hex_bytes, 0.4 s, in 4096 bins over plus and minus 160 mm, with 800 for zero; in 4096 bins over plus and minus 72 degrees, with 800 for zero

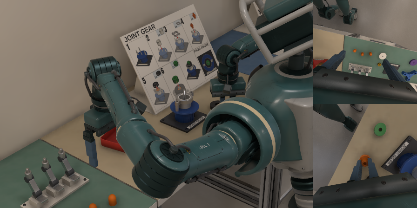R 205 917 1522, 1 100 -1, -100 1 -9, 18. L -135 712 1027, 0 100 0, -65 0 -76, 110. Base. Camera 964, -2 50 87, 100 4 0

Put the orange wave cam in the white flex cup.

7DA86C545800800800FFF800800800800800800000800800800
